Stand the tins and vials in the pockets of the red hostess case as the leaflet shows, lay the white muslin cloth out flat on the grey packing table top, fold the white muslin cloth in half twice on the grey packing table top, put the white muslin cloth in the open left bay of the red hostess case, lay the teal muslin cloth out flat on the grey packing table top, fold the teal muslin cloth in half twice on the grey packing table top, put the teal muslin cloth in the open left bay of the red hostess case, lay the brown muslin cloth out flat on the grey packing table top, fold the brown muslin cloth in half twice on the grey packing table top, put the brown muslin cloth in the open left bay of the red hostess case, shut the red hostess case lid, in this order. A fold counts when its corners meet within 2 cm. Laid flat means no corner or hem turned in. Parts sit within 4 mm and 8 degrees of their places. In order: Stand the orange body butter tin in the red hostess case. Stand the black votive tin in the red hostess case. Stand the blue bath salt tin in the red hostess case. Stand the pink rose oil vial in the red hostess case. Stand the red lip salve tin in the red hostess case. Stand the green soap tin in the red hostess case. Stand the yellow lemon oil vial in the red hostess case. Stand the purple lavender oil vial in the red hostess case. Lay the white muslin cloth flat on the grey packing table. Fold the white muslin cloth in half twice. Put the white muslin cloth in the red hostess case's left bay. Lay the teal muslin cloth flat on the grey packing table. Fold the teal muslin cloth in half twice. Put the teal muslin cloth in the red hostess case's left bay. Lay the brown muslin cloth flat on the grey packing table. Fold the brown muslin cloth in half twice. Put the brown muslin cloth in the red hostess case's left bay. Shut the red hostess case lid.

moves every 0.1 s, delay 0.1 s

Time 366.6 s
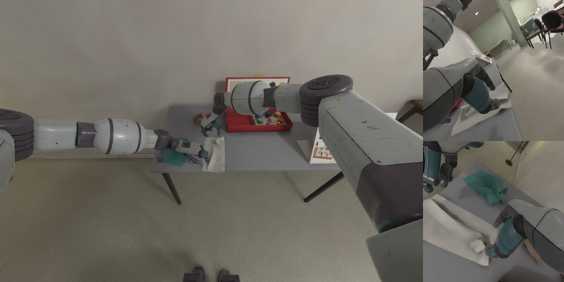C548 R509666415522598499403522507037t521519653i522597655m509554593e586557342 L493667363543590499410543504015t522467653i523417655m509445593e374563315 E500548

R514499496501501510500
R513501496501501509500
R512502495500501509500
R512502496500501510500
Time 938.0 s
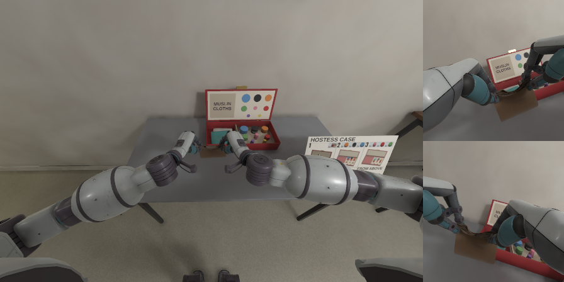C548 R520633364461580546500450586000t521546655i525567656m509556579e652593283 L492632364539580546500550413000t520455655i525435655m509445581e367616265 E500548

R511496519500500501500 L512496519500499503500
R513495524 L513494524500498503500
R514495527500499501500e505487503 L514494526500498503500e521504528
R513495528e504487504 L514494528500498503500
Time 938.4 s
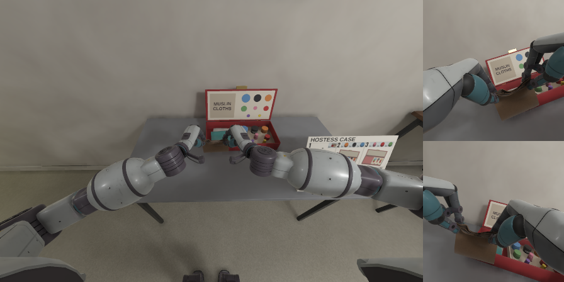C548 R525631373461579546500450586000t521546655i525567656m509556579e653590283 L497630373534581547500550413000t520455655i525435655m509445581e374619273 E500548

R513497528e502490504 L513496529
R512498529e500493505 L512497529500499501500t502483496i501510497
R512498529e499494506 L511498529501500501500t502482495i502511496m500500499
R511499529e498495506 L511499529t502481495i502512496m500500498
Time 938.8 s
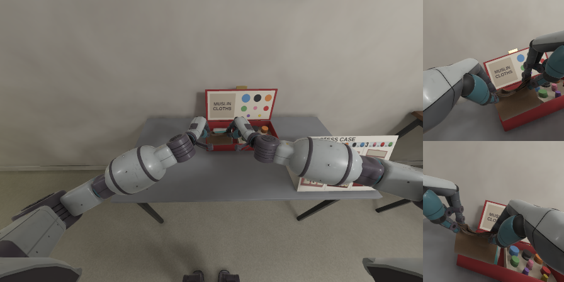C548 R530630385460579546500450586000t521546655i525567656m509556579e654585285 L503629385531582547500550413000t520455655i525434655m509445581e382620285 E500548

R511501529e498496506 L511500529t503481494i503515495
R511501529e497497507 L510500529t502480494i502517494
R510502529e496499508 L509502530
R508501530501500500500e494499509 L509501530501500500500
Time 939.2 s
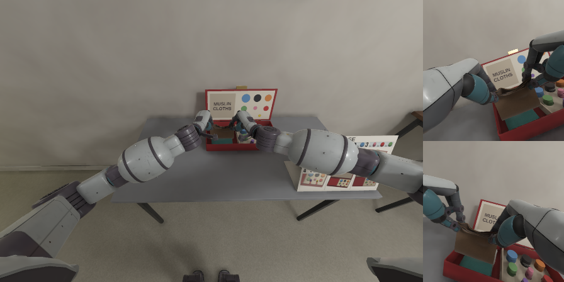C548 R535631398460579546500450587000t521546655i525567656m509556579e653583288 L507630398531582548500550413000t520453655i525433656m509445579e390620292 E500548

R507501530e493499510 L507501531t503480494m500499499
R505502530501500500500e491501512 L504502530
R503504530e489503513 L502504531501499499500
R501503531502501500500e488503514 L501503531502500499500
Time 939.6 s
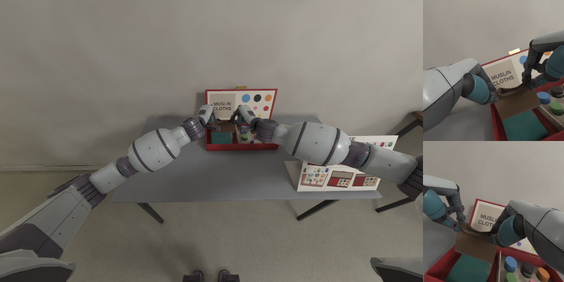C548 R537632411459579546499449586000t521546655i525567656m509556579e650583293 L510631411531582548500551414000t520453655i525433656m509444579e396619299 E500548

R500503531 L499504531502500500500
R499507529501500500500 L499507530
R500508530 L499508530
R501509530 L499509530502500500500e512497510
